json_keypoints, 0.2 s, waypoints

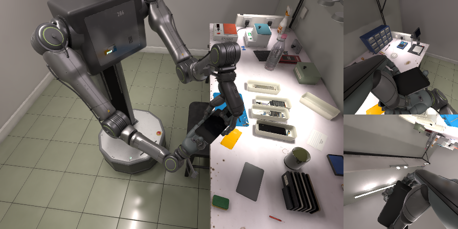R 748 -50 1089, 25 10 96, 7 99 -12, 114, tips 19 -26 140, 25 127 146, 5 132 146, -15 131 142, -33 122 123. L 746 -44 1097, -16 -37 -91, -99 6 15, 45, tips 18 -12 148, 18 -96 149, 8 -53 74, -12 -51 66, -26 -50 61. Camera 912 -456 1658, -44 47 -77, 74 67 -1
{"right": {"points": [717.6, -62.2, 974.0, 743.8, -116.2, 1097.7, 752.6, 16.7, 1081.1], "thumb": [19.3, -25.9, 140.3], "index": [24.8, 127.0, 145.8], "middle": [4.8, 131.9, 146.4], "ring": [-15.0, 130.5, 141.7], "little": [-33.1, 122.1, 122.6]}, "left": {"points": [766.2, 0.5, 1206.9, 714.4, -42.2, 1102.2, 778.5, -46.2, 1092.4], "thumb": [17.6, -12.1, 148.1], "index": [17.7, -96.3, 148.9], "middle": [7.6, -53.4, 74.5], "ring": [-11.8, -51.0, 66.5], "little": [-26.4, -50.2, 60.6]}}

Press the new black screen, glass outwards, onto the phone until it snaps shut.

{"right": {"points": [719.6, -62.1, 976.2, 745.2, -102.9, 1098.8, 752.4, 4.7, 1085.0], "thumb": [18.4, 10.0, 148.5], "index": [24.5, 103.1, 151.6], "middle": [5.3, 108.9, 149.2], "ring": [-14.5, 122.0, 144.5], "little": [-33.1, 117.1, 125.6]}, "left": {"points": [766.5, -0.1, 1204.8, 722.4, -43.3, 1099.4, 767.5, -46.3, 1091.7], "thumb": [20.6, -25.5, 146.8], "index": [18.8, -84.4, 148.2], "middle": [7.6, -52.6, 75.0], "ring": [-12.1, -50.5, 67.0], "little": [-25.8, -49.7, 60.7]}}
